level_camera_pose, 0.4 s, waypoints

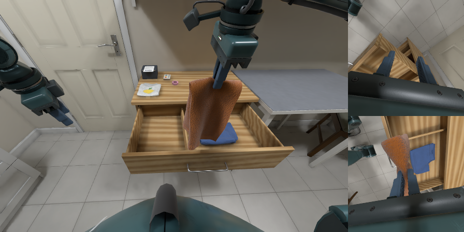R 115 148 308, -1 98 20, -6 -20 98, 10. L -352 262 298, 0 98 20, -62 -16 77, 49. Base. Head -3 41. Camera 604, 0 66 75, 100 0 0
R529537327499598520494480598010 L412565325500598520438484577049 B500500500 E500500

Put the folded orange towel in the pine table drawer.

R529537327499598521494479598006 B499552500
